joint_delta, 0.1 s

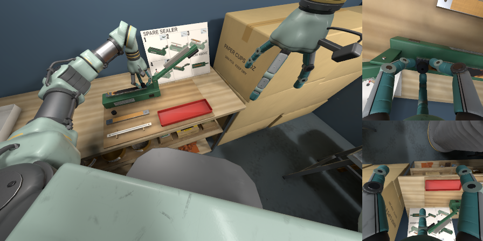R joints 113 36 -80 106 -116 136 114, 423 -160 329, 0 0 -100, 0 100 0, 142, tips 0 -82 147, 71 41 147, -71 41 147. L joints 77 41 -65 71 -150 126 144, 592 341 98, 0 0 -100, -95 30 0, 33, tips 0 25 146, 21 -13 146, -22 -11 146. Torso joints 361. Base. Camera 96 16 544, 55 12 -83, 21 -98 0

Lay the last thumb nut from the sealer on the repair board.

L503501493498509493465501t500500500i500500500m500499500 B500500500
